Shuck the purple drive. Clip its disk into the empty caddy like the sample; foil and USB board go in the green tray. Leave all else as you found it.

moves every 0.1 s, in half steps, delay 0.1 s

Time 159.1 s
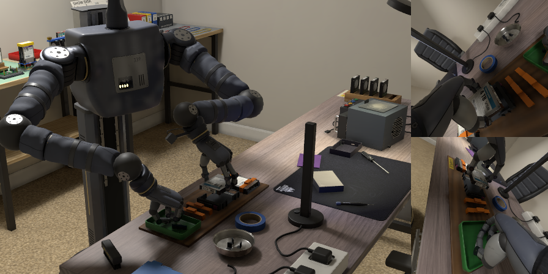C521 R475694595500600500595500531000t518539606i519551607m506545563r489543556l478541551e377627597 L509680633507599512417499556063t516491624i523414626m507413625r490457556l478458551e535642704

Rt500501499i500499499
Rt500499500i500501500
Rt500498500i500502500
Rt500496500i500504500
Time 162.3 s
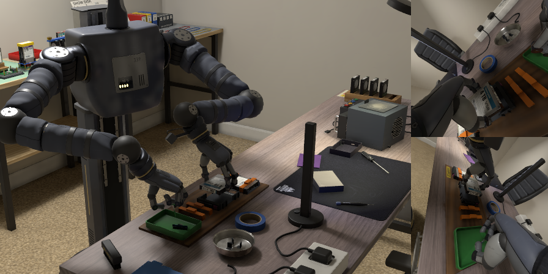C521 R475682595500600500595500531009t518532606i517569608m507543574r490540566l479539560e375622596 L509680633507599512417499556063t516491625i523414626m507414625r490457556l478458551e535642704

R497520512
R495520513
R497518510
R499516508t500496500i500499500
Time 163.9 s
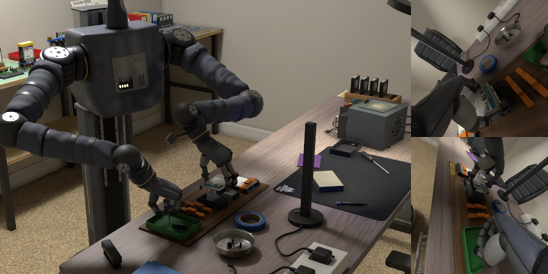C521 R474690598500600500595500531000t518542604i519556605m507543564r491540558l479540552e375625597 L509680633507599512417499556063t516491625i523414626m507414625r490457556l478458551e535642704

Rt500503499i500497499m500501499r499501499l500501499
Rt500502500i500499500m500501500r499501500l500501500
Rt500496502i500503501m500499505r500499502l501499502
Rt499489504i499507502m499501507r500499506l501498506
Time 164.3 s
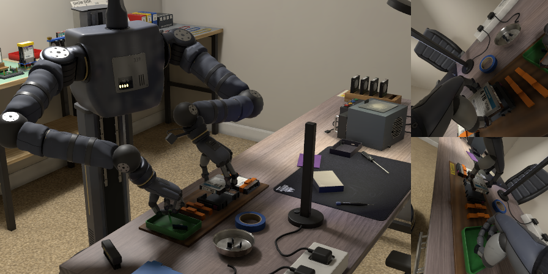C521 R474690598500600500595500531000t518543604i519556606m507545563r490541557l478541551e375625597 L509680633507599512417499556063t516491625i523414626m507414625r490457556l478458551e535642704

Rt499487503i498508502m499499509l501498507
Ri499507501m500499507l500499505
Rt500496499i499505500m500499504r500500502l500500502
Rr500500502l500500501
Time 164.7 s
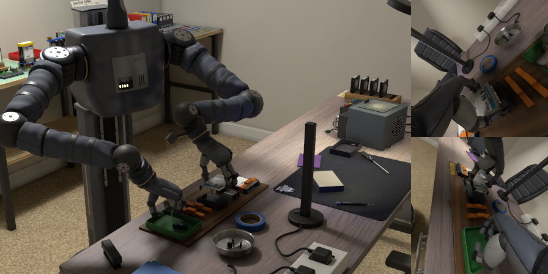C521 R474690598500600500595500531009t517530607i518565608m506543574r490540563l479539558e375625597 L509680633507599512417499556063t516491625i523414626m507414625r490457556l478458551e535642704

Rr500500502l500500501
Rr500500502
hold
Ri500499500
hold
Ri500498500
hold
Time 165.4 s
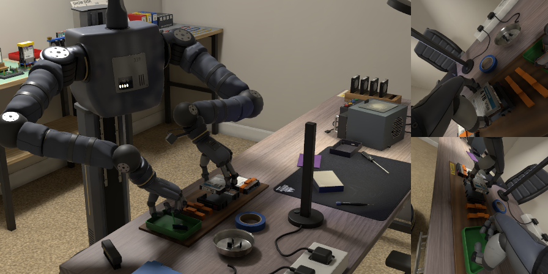C521 R474690598500600500595500531010t518529606i517566608m506543574r490540566l479539560e375625597 L509680633507599512417499556063t516491625i523414626m507414625r490457556l478458551e535642704

hold
hold
Rt500504500
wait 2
Rt500502500
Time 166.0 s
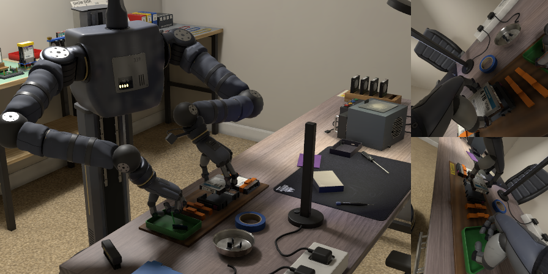C521 R474690598500600500595500531007t518532606i517565608m506543574r490540566l479539560e375625597 L509680633507599512417499556063t516491625i523414626m507414625r490457556l478458551e535642704

hold
Rt500498500
Rt500499499i500497499m500500499r500500499l500500499
Rt500501499i501496499m500500497r500500497l501500497
Rt500502499i500496499m500500497
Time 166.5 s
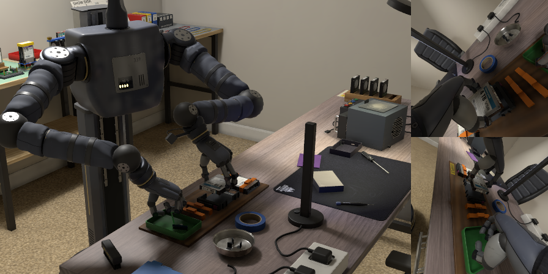C521 R474690598500600500595500531006t518533606i518564607m506543573r490540565l478539559e375625597 L509680633507599512417499556063t516491625i523414626m507414625r490457556l478458551e535642704

Rt500502499i500497499m500500497r500500497l501501497
Rt500502499i500498499m500500497r500500497l500500498
Rm500500497r500500497l500500498
Rt500501500i500498500m500500497r500500497l500500498
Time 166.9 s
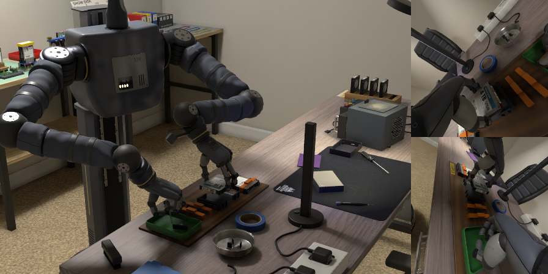C521 R474690598500600500595500531001t518536605i518560606m506543569r490540561l479539555e375625597 L509680633507599512417499556063t516491625i523414626m507414625r490457556l478458551e535642704

Rt500501500m500500497r500501498l500501498
Rt500501500i500498500m500501498
Rt500502500m500501498r500501499l500501499
Ri500498500r500501499l500501499
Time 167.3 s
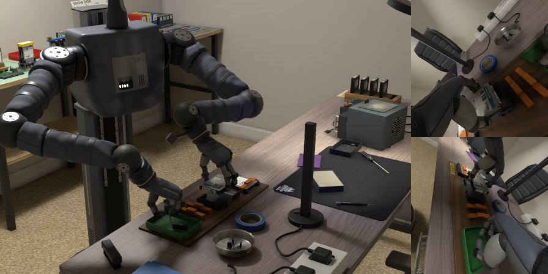C521 R474690598500600500595500531000t518537605i519558606m506544565r490541559l479540553e375625597 L509680633507599512417499556063t516491625i523414626m507414625r490457556l478458551e535642704

Rt500502500
Rr499501499
Rt500502500i500499500
Ri500498500 Lt504441477i498531494
hold
Rt500502500i500498500
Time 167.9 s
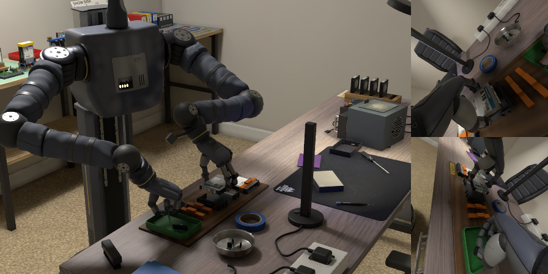C521 R474690598500600500595500531000t518540605i519556607m506544564r490542557l478541552e375625597 L509680633507599512417499556063t515491624i523414626m507413625r490457556l478458551e535642704

hold
Rt500502500i500498500
Ri500498499
Rt500502499
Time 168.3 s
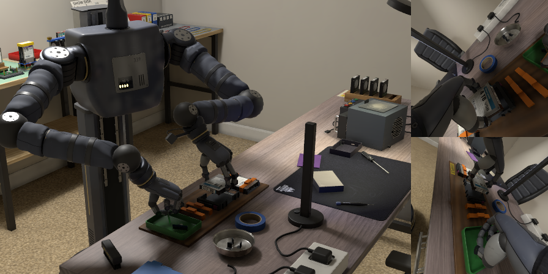C521 R474690598500600500595500531000t518541605i519554607m506544564r490542557l478541552e375625597 L509680633507599512417499556063t514491624i524414626m507413625r490457556l478458551e535642704

Ri500498499
hold
Lt507441477
hold
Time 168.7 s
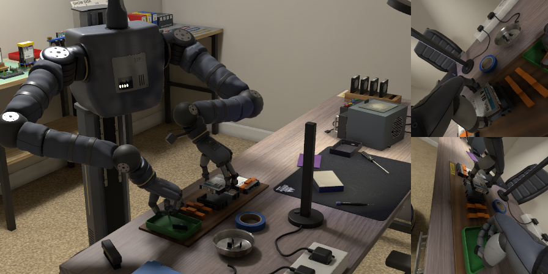C521 R474690598500600500595500531000t518542605i519554607m506544564r490542557l478541552e375625597 L509680633507599512417499556063t514491624i524414626m507413625r490457556l478458551e535642704

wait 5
Lt508441477
hold
hold
hold
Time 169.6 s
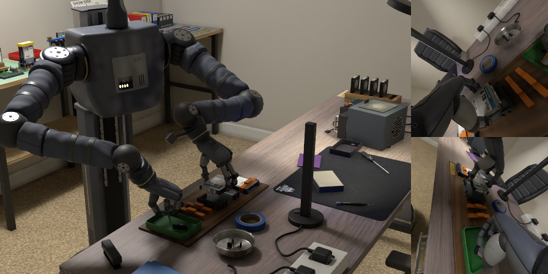C521 R474690598500600500595500531000t518542605i519554607m506544564r490542557l478541552e375625597 L509680633507599512417499556063t516491625i524414625m507414625r490457556l478458551e535642704

Rt501503498i501500498m500500501r500500501l500500501
Rt500497500i501506500m500500502r500500502
Rt499495500i501507500m500500503l500499502
Rt497495501i503505501m500500503r500499502
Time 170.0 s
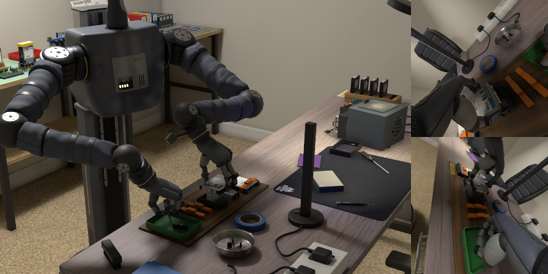C521 R474690598500600500595500531000t518541604i520558606m506544566r490542559l478541553e375625597 L509680633507599512417499556063t516491625i524414625m507414625r490457556l478458551e535642704

Rt494499500i506501500r500499502l501500502
Rt492503500i507497500m500500502r500500502l501500502
Rt493505500i505496500r500500502
Rt498505500i501495500
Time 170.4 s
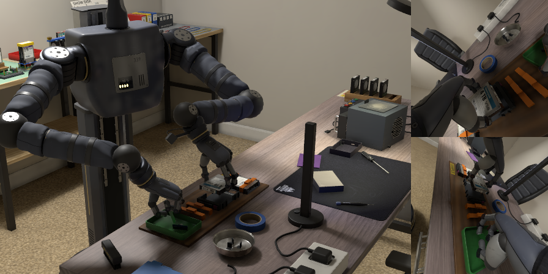C521 R474690598500600500595500531000t510540605i527559607m506544569r490541561l478540556e375625597 L509680633507599512417499556063t516491625i524414625m507414625r490457556l478458551e535642704

Rt503506499i498495499m500500501l500500501
Rt506506498i496494498r500500501
Rt506504499i496496499m500500501
Rm500500501
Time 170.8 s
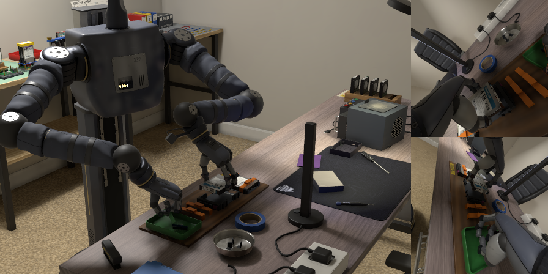C521 R474690598500600500595500531000t513546604i525552606m506544570r490541563l478540557e375625597 L509680633507599512417499556063t516491625i524414625m507414625r490457556l478458551e535642704

hold
Rt503501499i498499499
Rt504501499
Rr500500501l501500501
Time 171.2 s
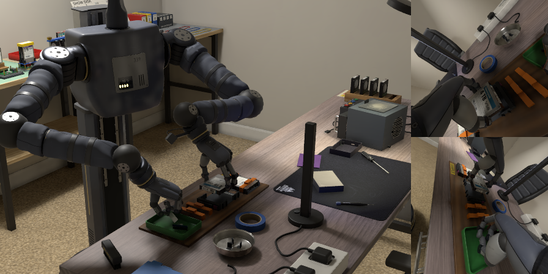C521 R474690598500600500595500531000t512546604i523553606m506544571r490541563l478540557e375625597 L509680633507599512417499556063t516491625i524414625m507414625r490457556l478458551e535642704

Rt506501499i499499499m500500501
hold
Ri499499499
Rt505496501i499504500
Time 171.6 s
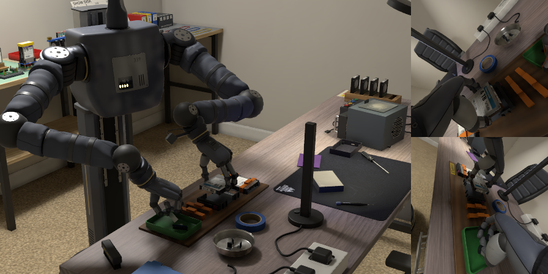C521 R474690598500600500595500531000t512546604i521553606m506544572r490541564l479540558e375625597 L509680633507599512417499556063t516491625i524414625m507414625r490457556l478458551e535642704

Rt504494501i500506500
Rt504492501i501508500
Rt499495500i502505500
Rt496499500i504501500
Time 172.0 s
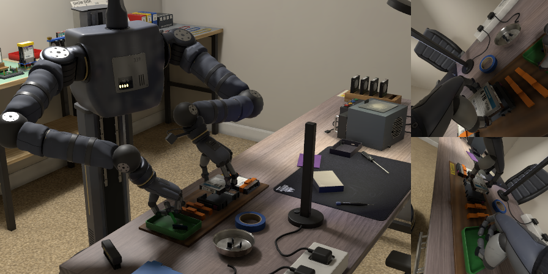C521 R474690598500600500595500531000t515539605i522560606m506544572r490541564l479540558e375625597 L509680633507599512417499556063t516491625i524414625m507414625r490457556l478458551e535642704

Rt494503500i505497500
Rt494504500i504496500
Rt497504500i502496500
Rt502505500i499496500
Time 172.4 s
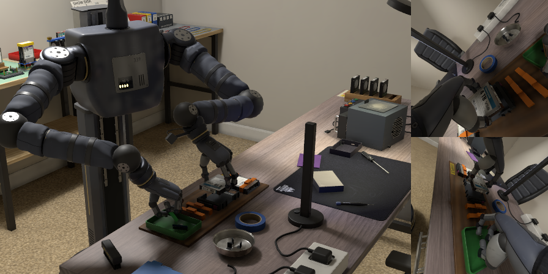C521 R474690598500600500595500531000t508541605i527558606m506544572r490541564l479540558e375625597 L509680633507599512417499556063t516491625i524414625m507414625r490457556l478458551e535642704

Rt505506499i496495499
Rt506506498i495494498
Rt504503499i497497499
Rt503501500 Lt505441477
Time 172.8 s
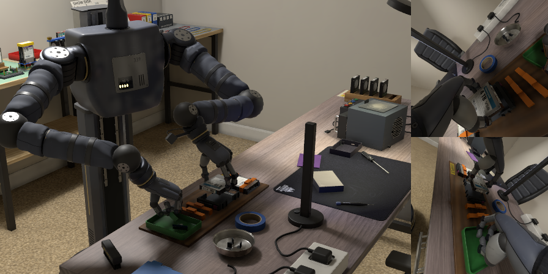C521 R474690598500600500595500531000t512546604i523553606m506544572r490541564l479540558e375625597 L509680633507599512417499556063t516491625i524414625m507414625r490457556l478458551e535642704

Ri499499499
Rt504501499
Rt505501499i499499499
hold
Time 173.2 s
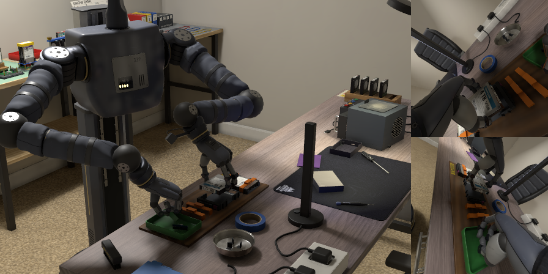C521 R474690598500600500595500531000t512546604i523553606m506544572r490541564l479540558e375625597 L509680633507599512417499556063t516491625i524414625m507414625r490457556l478458551e535642704

Rt506501499i499499499
Ri498499499
hold
Rt505500499i499500499
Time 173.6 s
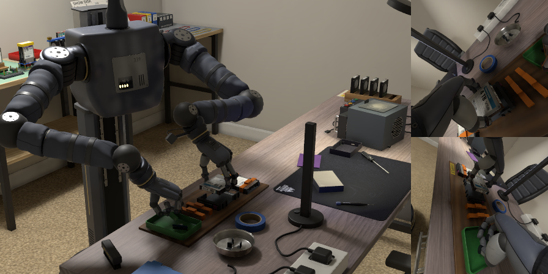C521 R474690598500600500595500531000t511546604i521553606m506544572r490541564l479540558e375625597 L509680633507599512417499556063t516491625i524414625m507414625r490457556l478458551e535642704

Rt505496500i501505500
Rt504492501i502508501
hold
Rt501496501i500504501
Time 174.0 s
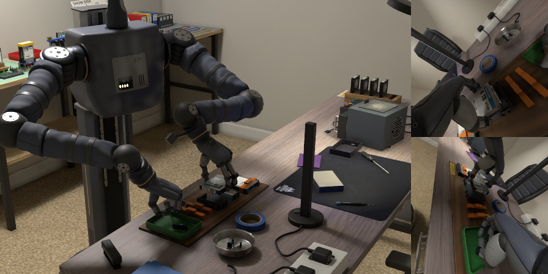C521 R474690598500600500595500531000t515540604i522559606m506544572r490541564l479540558e375625597 L509680633507599512417499556063t516491625i524414625m507414625r490457556l478458551e535642704

Rt501498500i498501500
Rt502499500i498501500
Rt499500500i501500500
Rt500499501i500499501m500500501r500500501
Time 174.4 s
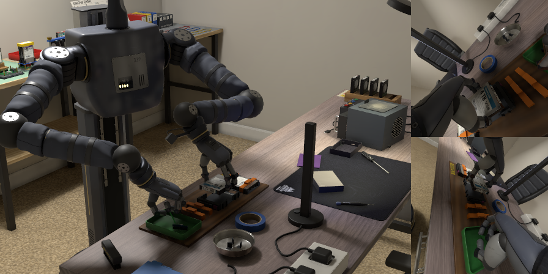C521 R474690598500600500595500531001t516537605i520562607m506544572r490541564l479540558e375625597 L509680633507599512417499556063t516491625i524414625m507414625r490457556l478458551e535642704

Rt501498502i498498501m500500502l500499501
Rt502497502m500500502r500500501
Rm500500502r500499501
Rt501499500i499499500l500500501
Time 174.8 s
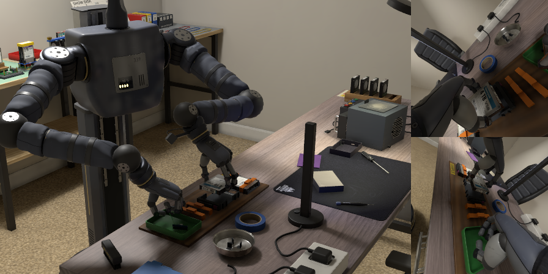C521 R474690598500600500595500531002t517535606i519560608m506544574r490541565l478539559e375625597 L509680633507599512417499556063t516491625i524414625m507414625r490457556l478458551e535642704

hold
Ri498499500
Ri499500500
hold
